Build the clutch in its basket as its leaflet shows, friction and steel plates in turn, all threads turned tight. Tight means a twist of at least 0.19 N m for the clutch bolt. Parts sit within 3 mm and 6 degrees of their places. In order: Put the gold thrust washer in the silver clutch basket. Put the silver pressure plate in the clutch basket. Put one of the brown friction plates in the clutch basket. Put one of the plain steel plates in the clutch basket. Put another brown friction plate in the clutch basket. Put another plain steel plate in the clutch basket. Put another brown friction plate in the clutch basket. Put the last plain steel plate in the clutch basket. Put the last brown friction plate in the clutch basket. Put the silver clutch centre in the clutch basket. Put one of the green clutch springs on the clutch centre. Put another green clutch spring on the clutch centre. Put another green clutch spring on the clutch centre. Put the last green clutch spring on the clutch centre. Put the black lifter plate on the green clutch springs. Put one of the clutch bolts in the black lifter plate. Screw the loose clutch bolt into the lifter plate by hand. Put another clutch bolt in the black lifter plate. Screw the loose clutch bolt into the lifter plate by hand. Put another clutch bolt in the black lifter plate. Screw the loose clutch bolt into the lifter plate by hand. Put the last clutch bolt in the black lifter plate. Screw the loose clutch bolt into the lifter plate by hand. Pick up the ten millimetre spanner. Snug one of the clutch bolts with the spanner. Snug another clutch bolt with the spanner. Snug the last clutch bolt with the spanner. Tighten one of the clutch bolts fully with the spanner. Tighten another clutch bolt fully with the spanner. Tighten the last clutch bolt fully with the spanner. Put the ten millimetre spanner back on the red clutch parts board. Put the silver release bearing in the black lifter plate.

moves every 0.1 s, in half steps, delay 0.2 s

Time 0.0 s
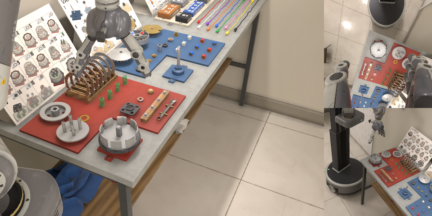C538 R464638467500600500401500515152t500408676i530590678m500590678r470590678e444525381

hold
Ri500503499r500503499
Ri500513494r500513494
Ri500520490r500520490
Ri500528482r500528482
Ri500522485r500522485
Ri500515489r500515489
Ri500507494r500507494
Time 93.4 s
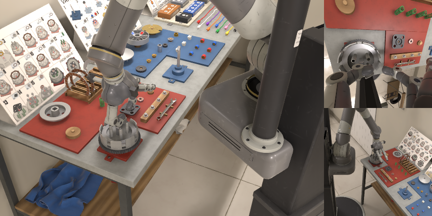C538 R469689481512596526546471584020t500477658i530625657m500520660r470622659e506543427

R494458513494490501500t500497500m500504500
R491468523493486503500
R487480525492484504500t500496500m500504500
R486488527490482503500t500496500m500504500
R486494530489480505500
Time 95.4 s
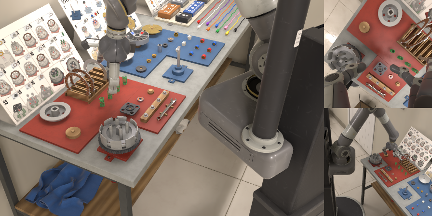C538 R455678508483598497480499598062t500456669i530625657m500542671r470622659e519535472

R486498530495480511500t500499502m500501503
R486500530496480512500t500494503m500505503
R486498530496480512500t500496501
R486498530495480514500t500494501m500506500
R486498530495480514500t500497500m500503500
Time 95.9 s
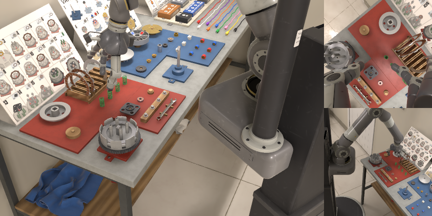C538 R450677516474596489460500592075t500450675i530625657m500548678r470622659e522538485

R486498530496480512500t500494500m500506500
R486498530498480513500t500496500m500503500
R486500530498482513500t500493500m500506500
R486498530498482513500t500496500m500503500
R486498530498482516500t500494500m500506500
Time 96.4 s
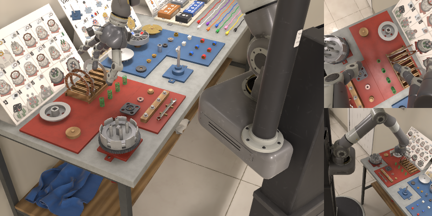C538 R446677524466592480443497582087t500443676i530625657m500554678r470622659e526543497

R486498530498482516500t500497500m500504500
R488500528500482514500t500494500m500506500
R486500530500482514500t500497500m500503500
R485498528498482516500t500494500m500506500
R486498530500482517500t500497500m500502500
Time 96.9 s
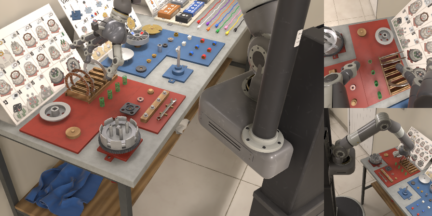C538 R442676532459587472430489570101t500437676i530625657m500562678r470622659e530550508

R486500530500482517500t500493500m500506500
R486500530500484517500t500497500m500502500
R486500530500484517500t500493500m500507500
R486500530503484517500t500497500m500502500
R484504526503484517500t500493500m500506500
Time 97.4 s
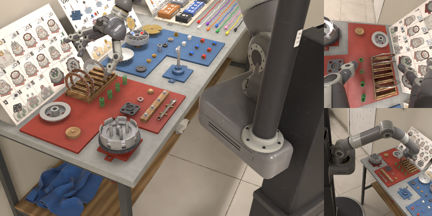C538 R437676540451579464421478557112t500431676i530625657m500567678r470622659e534559519

R487508522501486516500t500497500m500502500
R486514520501490513500t500494500m500506500
R486522517501492513500t500497500m500503500
R484530508500492510500t500496500m500504500
R485538504501494508500
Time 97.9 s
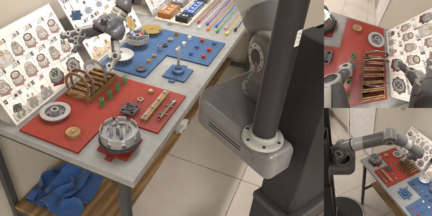C538 R433678547446573458418465545125t500424676i530625657m500574678r470622659e536570527

R485546497
R487552494500500503500
R487544494
R492532494
R498516496
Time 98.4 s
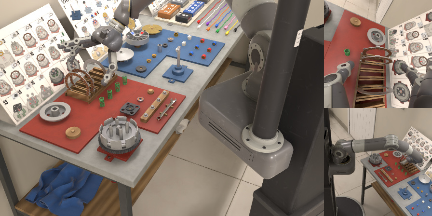C538 R429690546444570456418461542131t500421676i530625657m500576679r470622659e534582532

hold
hold
hold
R495504497
R490510493
R485516490501498498500
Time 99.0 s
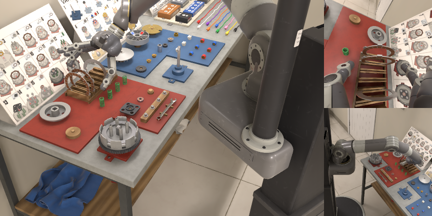C538 R428693546444570456418461542131t500421676i530625657m500576679r470622659e533585533

R485520487t500506500m500497500r500502498
R486518488m500496500
R490512493
R495506497m500496500r500503497
Rm500496500
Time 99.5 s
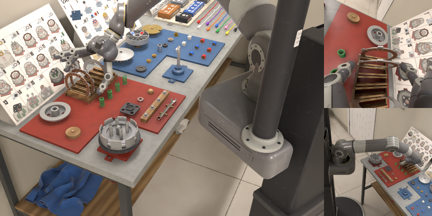C538 R425698543445571456418461541125t500425676i530625657m500574678r470621660e530588532

Rt500502500m500496500
Rt500503500m500496500
Rt500499500m500499500
Rt500504501i500497503m500492501r500502498
Rt500509501i500493506m500484501r500499501
Rt500512501i500493506m500480501r500495504
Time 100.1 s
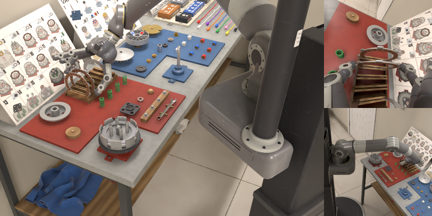C538 R424698543445571456418461541119t500427676i530625657m500570678r470621661e529589532

Rt500512501i500492506m500482501r500493506
Rt500514501i500492506m500480501r500492506
Ri500492506r500493505
Ri500492505
Rt500513501i500492505r500499501
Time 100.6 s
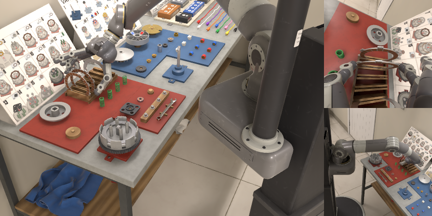C538 R424698543445571456418461541116t500429676i530614665m500568678r470611668e529589532

R500498500i500492505
R500488500i500492505r500501499
R500472500i500492505
R500446500
R501424498r500497502
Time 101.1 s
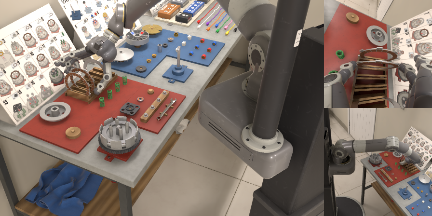C538 R424697542445571456418461541115t500429676i530602673m500568678r470607671e529588532

R504418491502502497500
R507422483507502493500
R514438470514502488500
R520458458518502481500
R527478441526504474500
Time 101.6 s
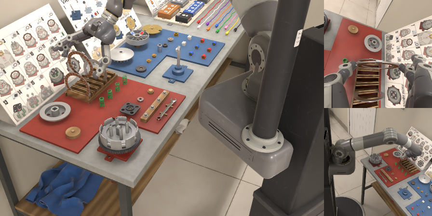C538 R426677540446574460417462541116t500429676i530598676m500568678r470605672e532572526

R533494430531506470500
R534502424534506470500
R536504425535506468500e457430381
R533504433534506470500e461448389
R530504438531506473500e463464397
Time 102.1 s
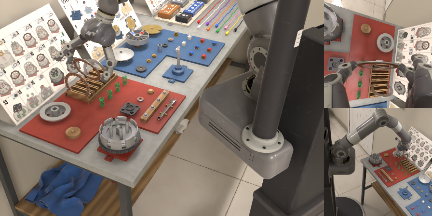C538 R435674523465593485411472537116t500429676i530598676m500568678r470604673e526547502

R527506441529506476500e463474403
R526506443529506476500e466482407
R527506441527506475500e467490412
R527506438530506475500e465498414
R530508433534506473500e463506417
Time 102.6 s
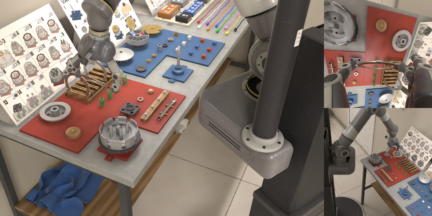C538 R444675507486598514409482536116t500429676i530598676m500568678r470604673e518536475

R532510427537506472500e460514422
R533510426538508471500e452524419
R533510426541508470500e448536411
R534512424541506470500e446546407
R535514427540506472500
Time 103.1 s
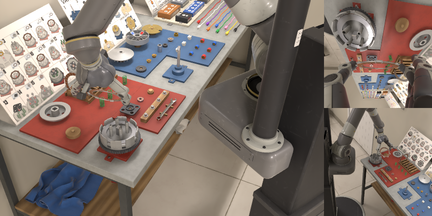C538 R454677488511589544408493539116t500429676i530598676m500568678r470604673e509538453

R531518432537506475500e448562404
R525530447528504481500e455564419
R516544467519502487500
R508546486510502493500
R503538495
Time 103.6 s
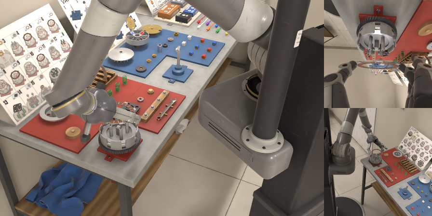C538 R462682472531567568409498542116t500429676i530598676m500568678r470604673e496552429

R501524498
hold
hold
hold
R502510501
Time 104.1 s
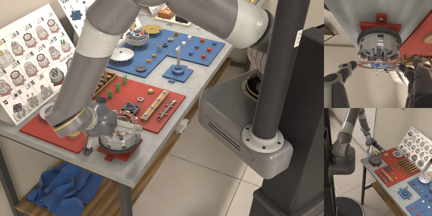C538 R463689471532564569410499543116t500429676i530598676m500568678r470604673e491560425

R500522500
R499528502
R499528502499500502500
R500526500
R500522500
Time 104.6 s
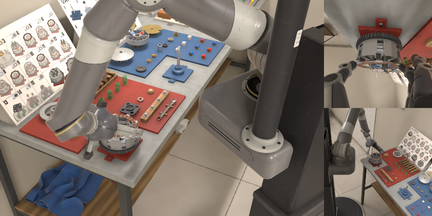C538 R463694471533564569410499543116t500429676i530598676m500568678r470604673e489563425

R500518500
R501514498
R501508498
hold
hold
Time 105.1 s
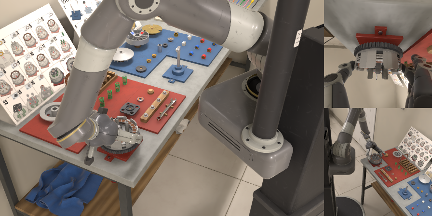C538 R463700471532565569410499543116t500429676i530598676m500568678r470604673e487567425

Rt500512502i500501499r500501499
Rt500509502i500505497m500486502r500504497
Rt500501503i500513492m500499503r500510493
Rt500487502i500516490m500512502r500516488
Rt500483500i500516489m500516500r500517487
Rt500481498i500515488m500514499
Ri500512491m500512498
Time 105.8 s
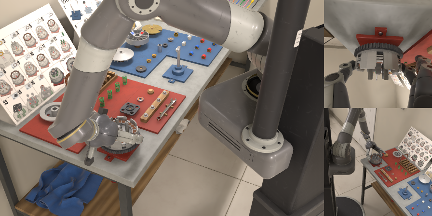C538 R463700471532565569410499543122t500426678i530608669m500572680r470613667e486567425

hold
Rm500504499
R500498500
R500488500
R500474503
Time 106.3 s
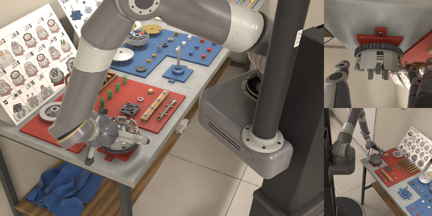C538 R463700471532565569410499543152t500408676i530625657m500590678r470625657e486567425

R501452506497500500500
R499434512496500502500m500499500
R494434530493498507500t500504501i500498502m500494502r500499501
R489444551485498511500t500503500i500499500m500497500r500499500
R484460574477498515500t500502501m500497501
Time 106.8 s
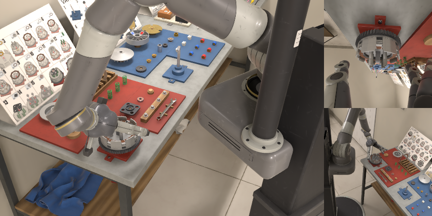C538 R463690472531566568410499543152t500407676i530625657m500590678r470625657e491559427

R483476593473496520500t500505502i500497503m500492503r500497502
R480484601471496524500t500502500i500503497m500501500r500503497
R479486603468496524500t500503501i500503497m500496501r500504496
R480488601468496524500t500499498i500504496m500503497r500507494
R480490601470494525500t500501498m500500498e539478577
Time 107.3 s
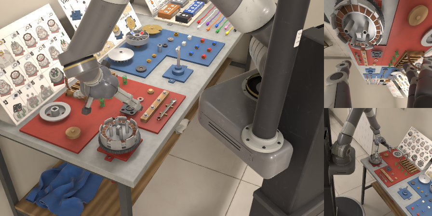C538 R458680493517583553409493540146t500413678i530621661m500583681r470618663e503543447

R480490597470494525500m500500498e533488568
R478490593471496524500t500503499m500497499e532496576
R480490591474496523500t500504500m500496500e532504586
R482492590474496523500t500504500m500496500e534510593
R482492590471496524500t500504500m500496500e534518598
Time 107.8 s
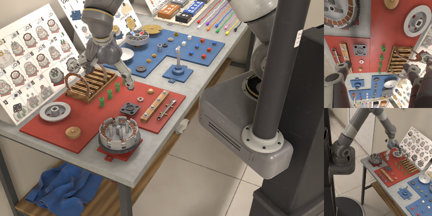C538 R451677519496596527409486539144t500415676i530624657m500582678r470623659e513538469

R480492594470494525500m500496500e533530599
R478494597470494525500t500503500m500496500e532542604
R478494597469496527500t500503500m500496500e536556612
R477498594470496528500t500503500m500496500
R482510578475496524500t500503500m500496500
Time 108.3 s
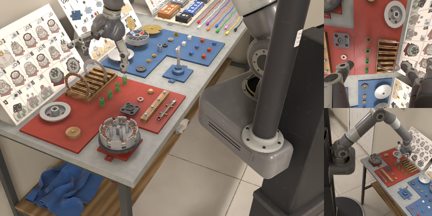C538 R445675544476597501411477540132t500420676i530625657m500576678r470623658e520545495

R482524556482498519500t500503500
R481538533488498514500t500503500
R484548518491500509500t500503500
R487556505t500501500m500497500
R490556497t500504501i500496504m500490501r500499501
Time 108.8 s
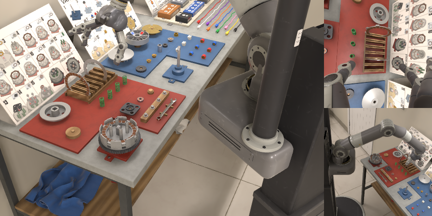C538 R439679563460589481414470542123t500425676i530625657m500571678r470623658e526563518

R492544494t500501500i500500501m500497500r500501499
R495530497t500507501i500496504m500491501r500499501
R498514499t500500499i500501499m500506499r500502498
hold
Ri500503497m500507499
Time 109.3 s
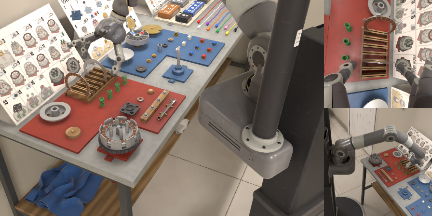C538 R437692563458588479415470543113t500428677i530623658m500565679r470623659e523572522

Ri500503497r500503497
R498502499
R497508498i500504496
R492516497
R489522495500498500500
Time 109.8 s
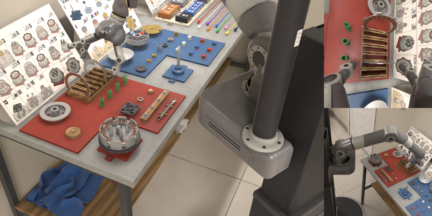C538 R436693563458588479415469543118t500428676i530622659m500570678r470622659e523573522

R489522495t500505500i500503498m500495500r500502498
R491520496
R492516497m500495500
R494508498t500503500m500495500r500503497
R498502499m500495500
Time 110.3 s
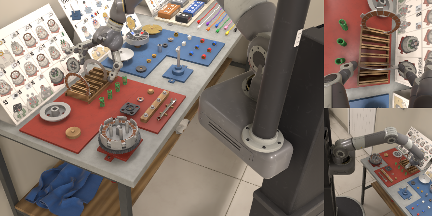C538 R434698562458588479415470542111t500431676i530624658m500566678r470621660e521577523

Rt500502500m500495500
Rt500499500m500499500
Rt500504501i500498502m500492501r500502498
Rt500509501i500493506m500484501r500499501
R500496500t500513501m500480500r500495504
R500486500i500492506r500493506
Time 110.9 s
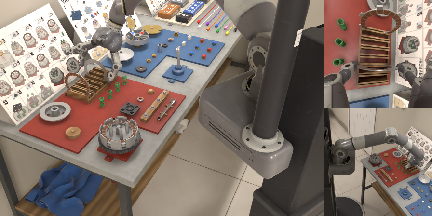C538 R433699561458588479415469542107t500432676i530624657m500563678r470621661e520578523

R500470500t500515500i500492506m500481499r500492506
R500442500i500492506r500493505
R502420497i500492505r500495503
R504414488502500497500t500513500i500492505m500480499
R507420476507502493500i500492505r500501499
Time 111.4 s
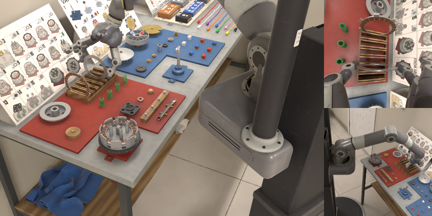C538 R433692562458588479415469542103t500434676i530613666m500561678r470610669e521573522

R511438456511502488500i500492505
R518458437516502484500i500492505
R525480417521504481500
R530492403525504476500
R530500396527504472500e471442389
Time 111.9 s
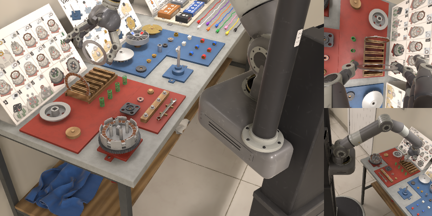C538 R436673552464593488413472541103t500434676i530601674m500561678r470603673e523553507

R528504395528504471500e476454395
R531504394530504472500e477466398
R533504396529506474500e477474401
R532504393529506474500e477484408
R531506394530504472500e478494421
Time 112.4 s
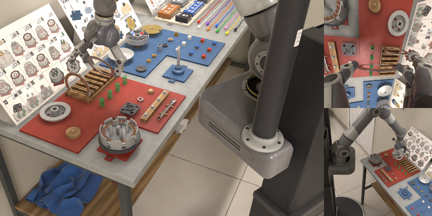C538 R446673525486598514410482540103t500434675i530598676m500561678r470603673e518538479

R527506399530504475500e472504426
R527506404529504476500e467510422
R529506400530504475500e460518418
R531508397531506473500
R529512400529506476500
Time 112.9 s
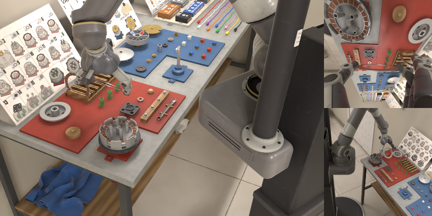C538 R455674498508591540409491540103t500434676i530598676m500561678r470603673e512536456

R527518411525504479500
R520532438519502484500
R511544464511502488500
R504542483
R501534496501500498500
